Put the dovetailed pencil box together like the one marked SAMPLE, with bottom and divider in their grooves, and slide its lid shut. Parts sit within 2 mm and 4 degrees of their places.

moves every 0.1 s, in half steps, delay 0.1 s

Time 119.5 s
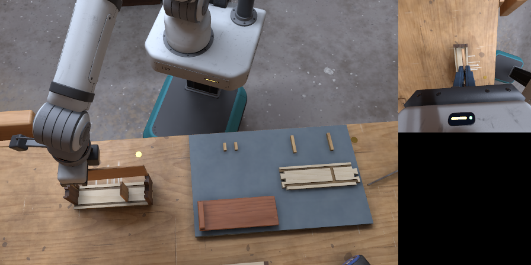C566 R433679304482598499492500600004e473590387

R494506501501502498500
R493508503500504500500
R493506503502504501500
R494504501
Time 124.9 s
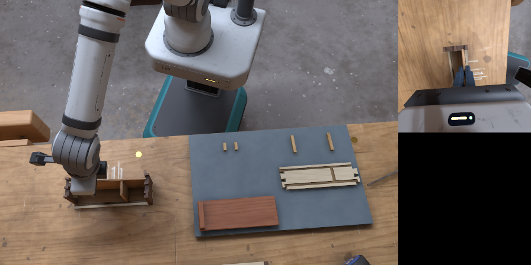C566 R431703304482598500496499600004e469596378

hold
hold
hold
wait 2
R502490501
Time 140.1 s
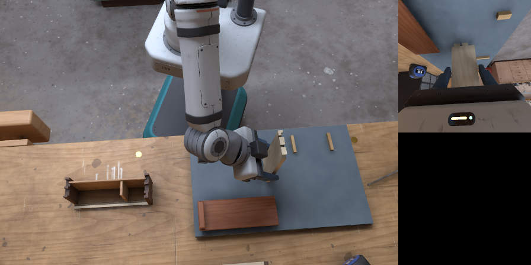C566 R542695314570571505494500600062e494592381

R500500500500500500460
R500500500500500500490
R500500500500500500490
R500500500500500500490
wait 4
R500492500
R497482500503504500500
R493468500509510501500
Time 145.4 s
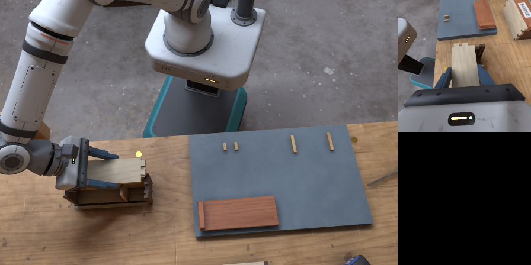C566 R448694307571570504506500400059e451607372

R507504470
R503504485
R501502496
hold
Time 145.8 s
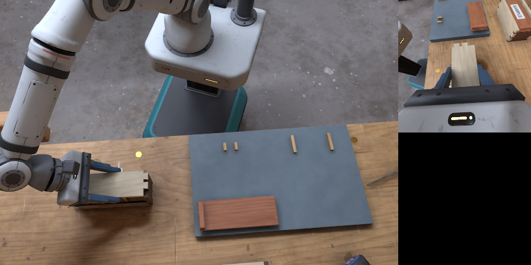C566 R449695300572570504505500400059e451611368

hold
R500500500
R500502500
R500504500
R499508502500502503500
R499510502
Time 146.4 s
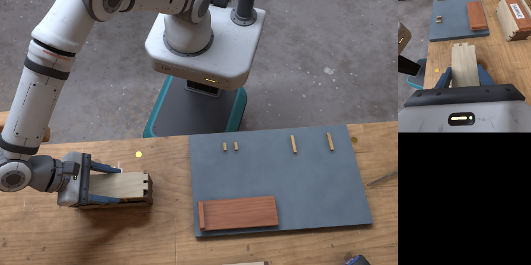C566 R449696300572570504505500400059e451611368

R500512500500500500500
R500512500
R500512500
R502498501
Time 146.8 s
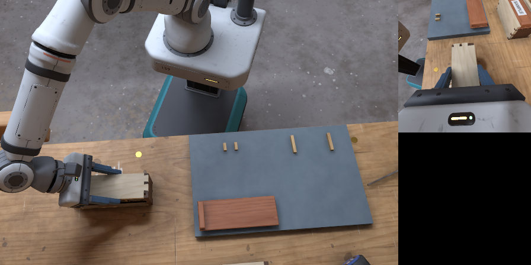C566 R449698300571571503505500400059e451612368

hold
R500496500
hold
hold
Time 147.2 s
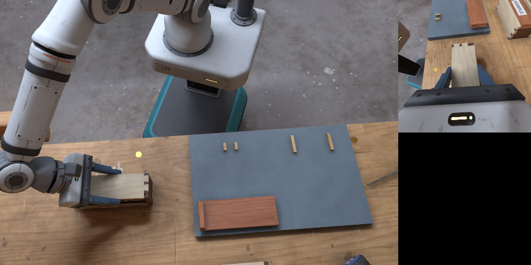C566 R449698300571570503505500400059e450612367

hold
R500498500
R500496500500500497500
R502494501
hold
R502496501
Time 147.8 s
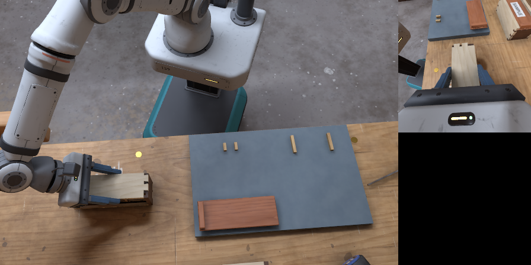C566 R449697300572569503504500400059e450612368

R500498500501498498500
hold
R500500500500500500500
hold
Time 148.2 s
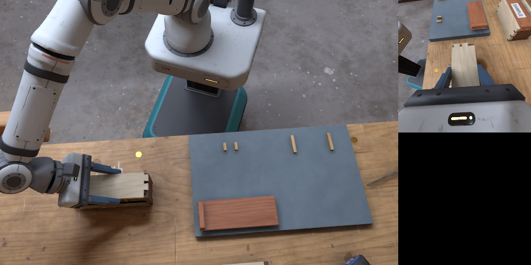C566 R449697300573569504505500400059e450612367

hold
hold
R499500502
R499502502
R499504502
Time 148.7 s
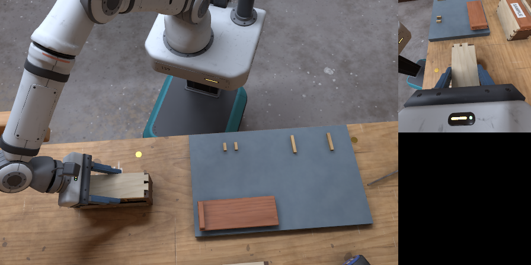C566 R449697300572569504505500400059e450612367

R500508500500498500500
R500510500
R500514500
R500512500
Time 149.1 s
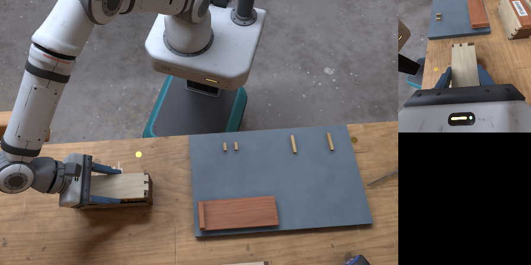C566 R449699300572569504506500400059e450612367

R500500500
hold
hold
hold
hold
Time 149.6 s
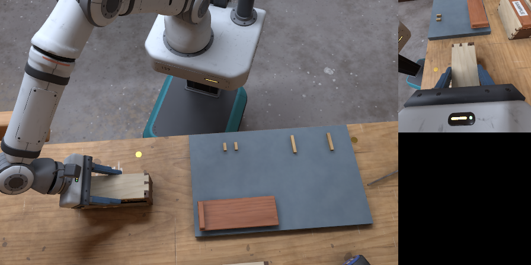C566 R449699300573569504506500400059e450613367

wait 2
R499498502500504500500
R499498502500508500500
R499498502500512500500
R499498502500518500500
R499498502500526500500
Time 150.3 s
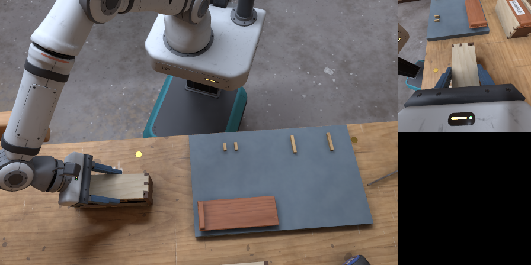C566 R449699301573569501501500400059e450612368

R500498503499532502500
R499498502500536500500
R496498502500538500500
R494498501500538500500
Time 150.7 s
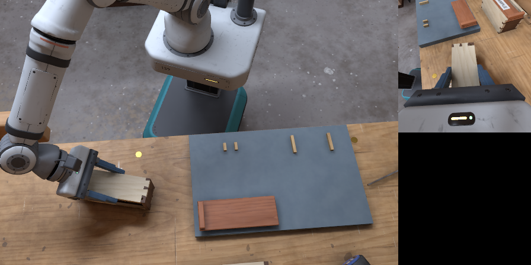C566 R449699301571569485480500402059e451607373

R497498500500538500500
R497498498500536500500
R495500496500538500500
R494500495499538502500
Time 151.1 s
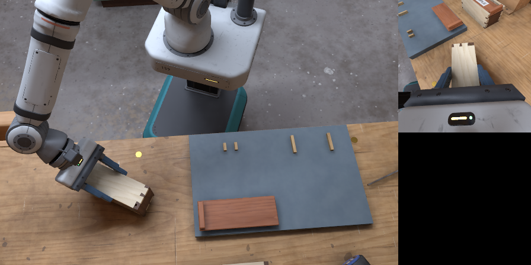C566 R448698301565569467455500411059e453601379

R494500495499538502500
R495498494500536500500
R495498494500538500500
R495498494502538501500
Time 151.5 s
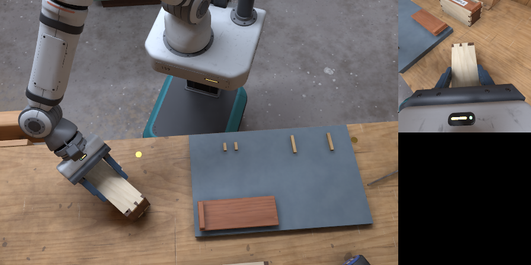C566 R447699299554569451433500426059e456597384

R494498495502538501500
R491500496500536500500
R491500496500536500500
R492500497500536500500
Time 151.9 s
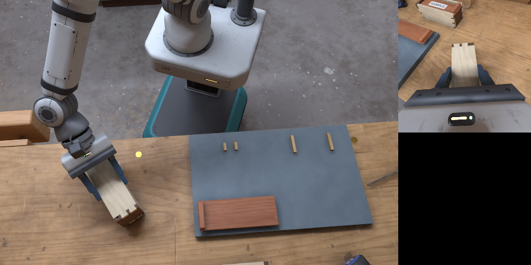C566 R446699298539569439416500446059e460593389

R494498498500536500500
R493500500500530500500
R494500501502524501500
R496500499502518501500
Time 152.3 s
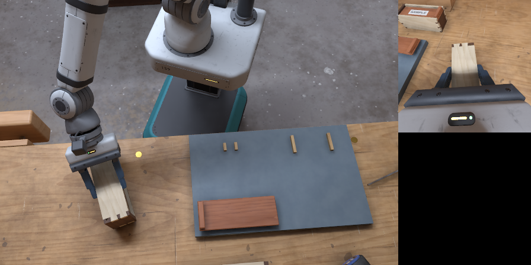C566 R444698297525569432406500466059e465590391

R497498500499512502500
hold
R500500500500502500500
hold
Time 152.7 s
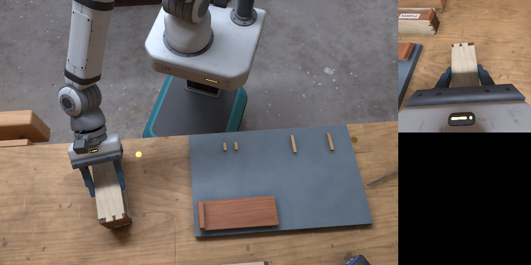C566 R443698297517569429403500477059e466589393

hold
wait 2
R500502500
R500506500
R500510500
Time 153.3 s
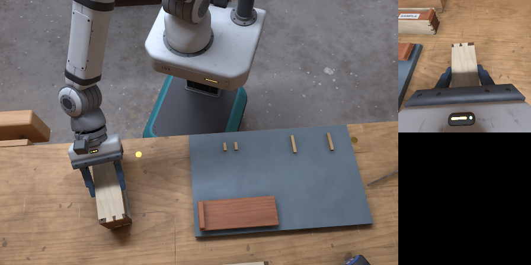C566 R444699297517569429403500477059e466590392

R500512500
R500500500
hold
hold
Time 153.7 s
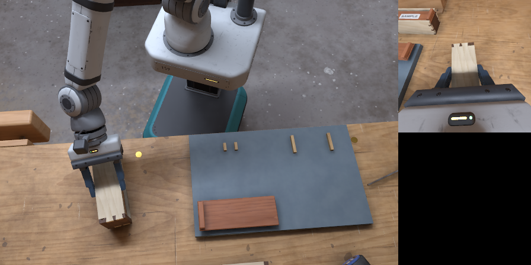C566 R443699297517569429403500477059e466590392

R500500500500500500500
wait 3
R500500500500500500523
hold
hold
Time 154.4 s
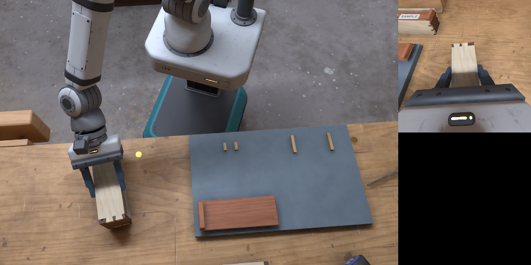C566 R443699297517569429403500477059e466590392

hold
hold
hold
hold
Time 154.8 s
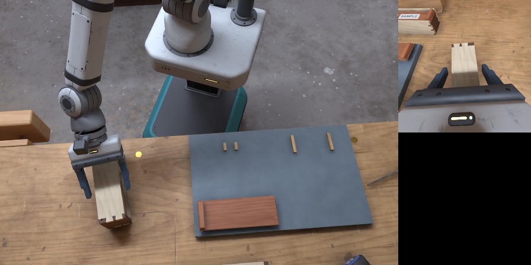C566 R443699297517569429403500477082e466590392

hold
R500492500
R502482501500500503500
R502468501500496507500
R502458501499490514460
R503454500500482527460
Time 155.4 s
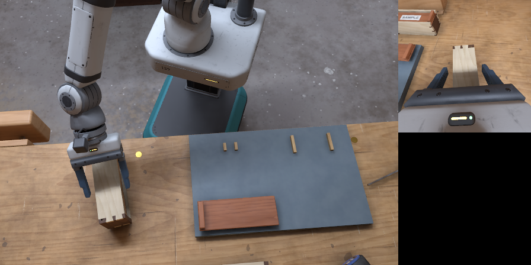C566 R444696297516569430403498476082e468588394

R508458499499474539460
R517466497500466547500
R521478498501460553463
R526488499503456557500
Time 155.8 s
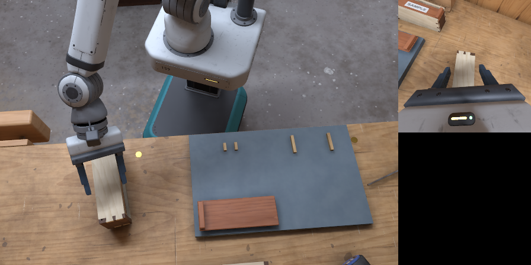C566 R445687297510572432412475460065e473585400

R530496500504456555500
R534500497503456554500
R535504496504454552500
R537506497504452552500
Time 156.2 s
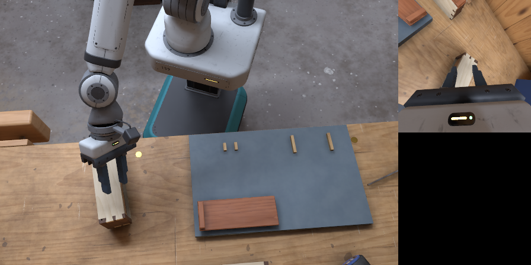C566 R451686297501576435445447436037e478584402

R538510498504452552500
R541512498502452551500
R544514495504452550500
R544516495504450550500
